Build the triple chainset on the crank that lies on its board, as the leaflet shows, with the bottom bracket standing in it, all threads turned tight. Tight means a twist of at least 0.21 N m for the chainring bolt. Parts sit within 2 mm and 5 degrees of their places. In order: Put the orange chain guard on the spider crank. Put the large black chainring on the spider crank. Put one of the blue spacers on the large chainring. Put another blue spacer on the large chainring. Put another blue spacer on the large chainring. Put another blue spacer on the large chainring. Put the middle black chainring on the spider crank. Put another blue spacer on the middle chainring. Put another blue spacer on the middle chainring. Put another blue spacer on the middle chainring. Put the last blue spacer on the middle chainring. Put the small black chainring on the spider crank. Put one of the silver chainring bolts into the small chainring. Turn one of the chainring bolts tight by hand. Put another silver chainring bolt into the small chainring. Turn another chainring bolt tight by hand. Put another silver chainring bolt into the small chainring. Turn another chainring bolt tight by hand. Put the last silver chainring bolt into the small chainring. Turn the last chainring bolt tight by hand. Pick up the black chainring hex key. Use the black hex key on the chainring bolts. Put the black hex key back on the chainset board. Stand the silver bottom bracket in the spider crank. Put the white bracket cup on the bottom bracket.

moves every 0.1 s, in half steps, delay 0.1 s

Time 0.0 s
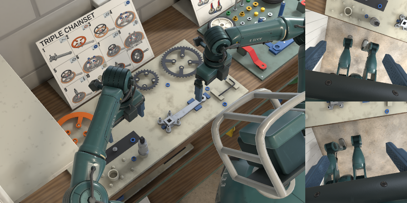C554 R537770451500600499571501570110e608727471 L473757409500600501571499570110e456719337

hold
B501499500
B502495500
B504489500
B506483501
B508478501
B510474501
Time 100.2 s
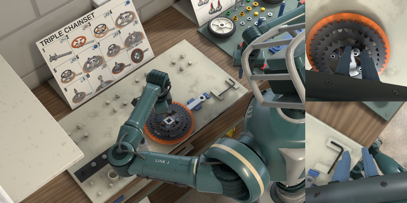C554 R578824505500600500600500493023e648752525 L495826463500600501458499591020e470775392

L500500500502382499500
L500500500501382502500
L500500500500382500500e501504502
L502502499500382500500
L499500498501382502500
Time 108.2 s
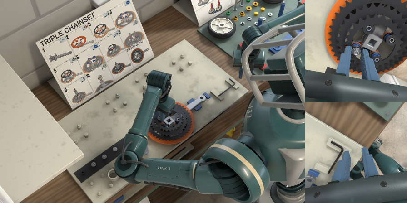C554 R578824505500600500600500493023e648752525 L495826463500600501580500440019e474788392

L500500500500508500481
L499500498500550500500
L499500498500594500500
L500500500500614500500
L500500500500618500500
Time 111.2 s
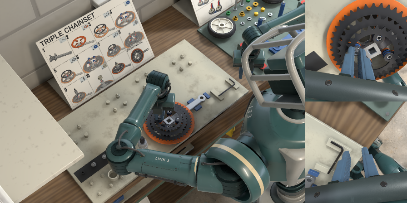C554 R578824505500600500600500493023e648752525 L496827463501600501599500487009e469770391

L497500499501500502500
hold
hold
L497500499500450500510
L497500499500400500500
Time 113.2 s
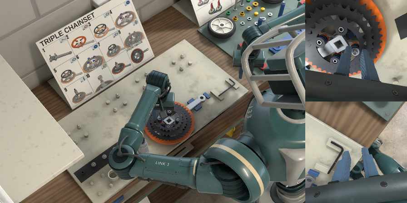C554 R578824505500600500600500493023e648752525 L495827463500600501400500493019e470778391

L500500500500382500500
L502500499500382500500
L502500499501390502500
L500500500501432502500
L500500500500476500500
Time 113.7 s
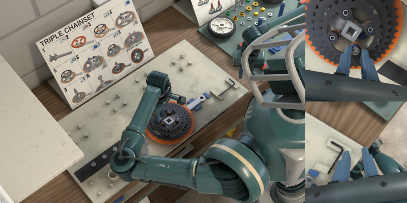C554 R578824505500600500600500493023e648752525 L495827463500600501455501411019e472782391

hold
hold
L500500500500550500481
L500500500500600500500
L500500500499618498500
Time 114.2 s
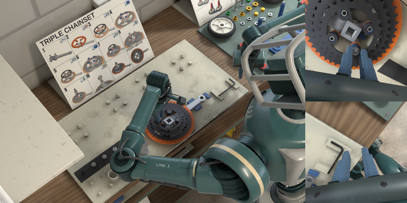C554 R578824505500600500600500493023e648752525 L495827463500600502438501422011e472782391

L498500497497618499500
L498500497498618501500
L498500497498618501500
L496500498498618501500
L496500498498618501500
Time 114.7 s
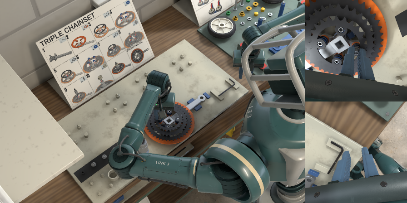C554 R578825505500600500600500493023e648752525 L496827463500600501402500521008e471778391

L496500498498618501500
L496500498498620501500
L496500498498620501500
L494500499500618500500
L494500499500618500500
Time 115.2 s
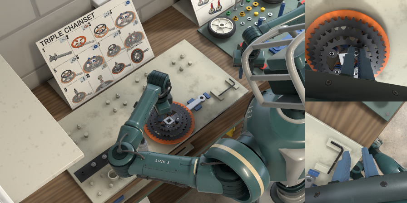C554 R578824505500600500600500493023e648752525 L496827463500600501486499599008e470774391

L494500499498620501500
L497500499498620501500
L497500499500620500500
L499500498500620500500
L499500498498620501500
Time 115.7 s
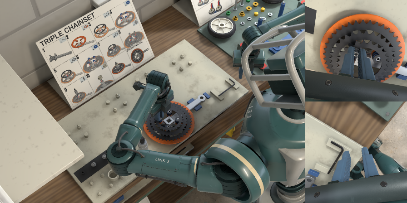C554 R578824505500600500600500493023e648752525 L495827463501600501576499565009e469772392

L498500497498618501500
L498500497498610501500
L496500498500570500500
L497500499500526500500
hold
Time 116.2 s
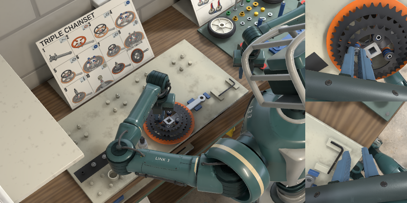C554 R578824505500600500600500493023e648752525 L496827463501600501599499485009e469770392

hold
L497500499499500503513
hold
L500500500500500500500
hold
L500494500
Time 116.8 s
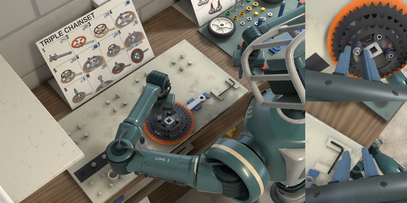C554 R578824505500600500600500493023e648752525 L495827463500600501599500484022e469770392

L500482500
L491470494500490500500
L475464481500470500500
L451474464500444500500
L428494448500418500500
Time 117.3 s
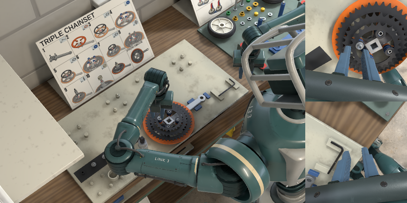C554 R578824505500600500600500493023e648752525 L492820460500600501600500500022e467767386

L413510438500402500500
L410514433500396500500
L410512433498396501500e497496429
L410512433498398501500e501492434
L411514435501398502500
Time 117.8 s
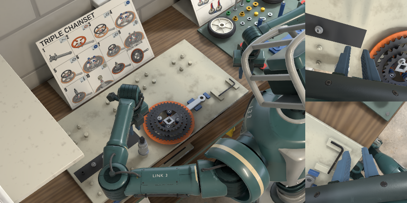C554 R578824505500600500600500493023e648752525 L468823443500600500560500580022e466767366

L410514433501396502500
L408514434499396503500
L410512436498398501500
L420512441500408500500
L434510451501424502500
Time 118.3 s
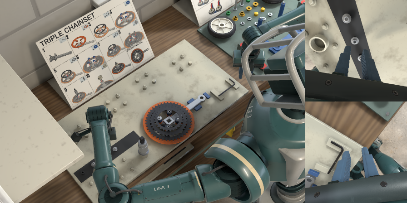C554 R578824505500600500600500493023e648752525 L443826426500600500469500595022e468767353

L456506467499450503500
L481502486
L496500498500496500500
hold
hold
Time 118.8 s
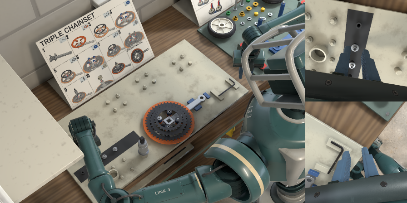C554 R578824505500600500600500493023e648752525 L436827420500600500441500581022e468768352

L504512499
L507522500
L504526499
L500520500
L500512500
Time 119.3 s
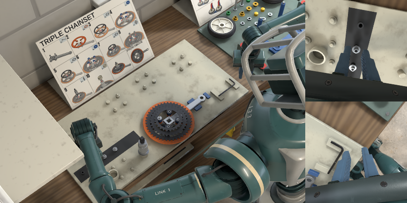C554 R578824505500600500600500493023e648752525 L436831420500600500441499581022e468769352

hold
hold
hold
L500500500500500500478
hold
hold
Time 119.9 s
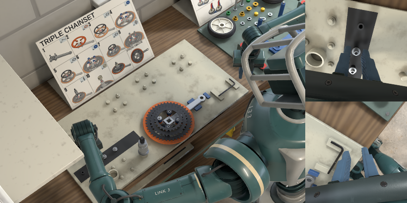C554 R578824505500600500600500493023e648752525 L436833420500600500442500581017e468769352

hold
hold
hold
L500488500
L500466500
L513456508500484500500
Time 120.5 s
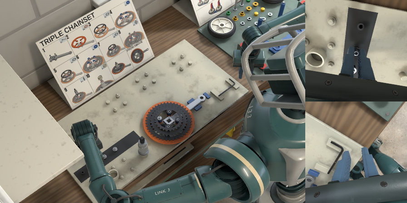C554 R578824505500600500600500493023e648752525 L436831420500600500442500581009e468768351

L536468521500456500500
L557482533500430500500
L572490540498412501500e495496518
L578494543500404500500
L582494545501400502500
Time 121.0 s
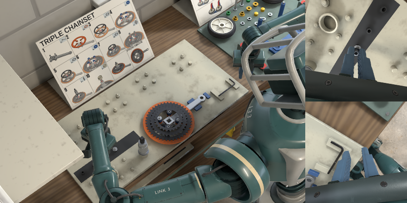C554 R578825505500600500600500493023e648752525 L448824426499600500411500546009e468767353

L582494545500400500500
L582494545500400500500
L582494545500398500500
L582494545501396502500
L583494547501396502500e498504557
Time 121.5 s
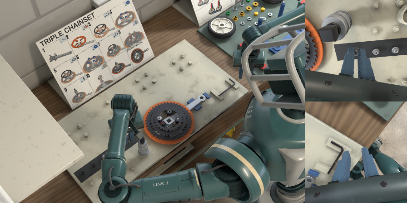C554 R578824505500600500600500493023e648752525 L472822439500600500415500447009e466770366

L586494547500394500500
L586494547500394500500
L585494546501394502500
L585494548501394502500
L586496547500394500500
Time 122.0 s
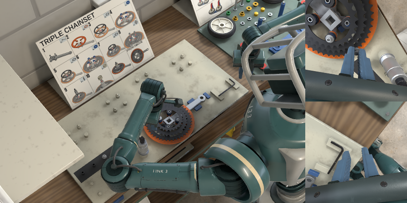C554 R578824505500600500600500493023e648752525 L496821452500600500497500400009e468773385

L580500545500402500500
L563506534501422502500e518506558
L543512524501446502500e513506537
L520508511502472499500
hold
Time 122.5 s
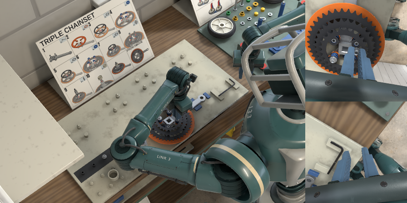C554 R578825505500600500600500493023e648752525 L512822461499600500561500421009e472775398

L500500500
hold
L500502500
L497506499
L497508499500498500500
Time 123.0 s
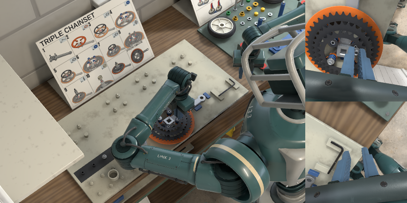C554 R578824505500600500600500493023e648752525 L513822461500600500564500423009e472776398

L498510501
L500510500
L500510500
L500510500
L500510500
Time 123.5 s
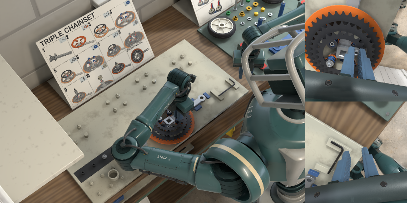C554 R578824505500600500600500493023e648752525 L513825461500600500565500424009e473777398

L500508500
hold
hold
L500502500500550500500
L500502500500600500500
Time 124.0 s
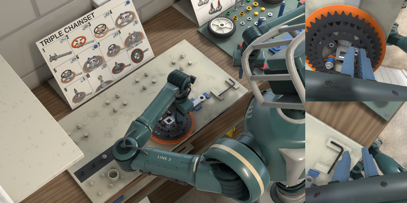C554 R578824505500600500600500493023e648752525 L512826461500600500561500421009e472777398

L500502500500618500500
L500502500500618500500
L500502500499620498500
L499502498499620498500
L499502498499620498500
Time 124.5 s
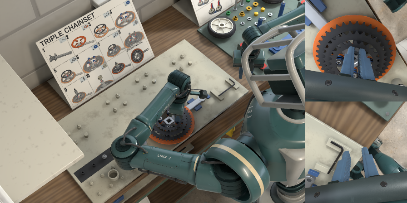C554 R578824505500600500600500493023e648752525 L513826461500600501468501405009e472775398

L497502499500618500500
L497502499500618500500
L497502499498620501500
L497502499498620501500
L497502499500620500500
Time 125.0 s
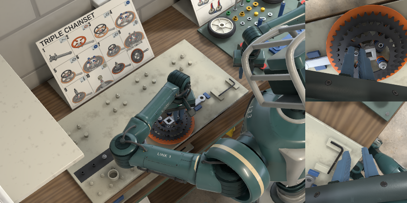C554 R578824505500600500600500493023e648752525 L513826461500600501401500487009e471772398

L497502499499618498500
L497502499498618501500e498486501
L497502499498618501500
L497502499498620501500
L498502501500620500500
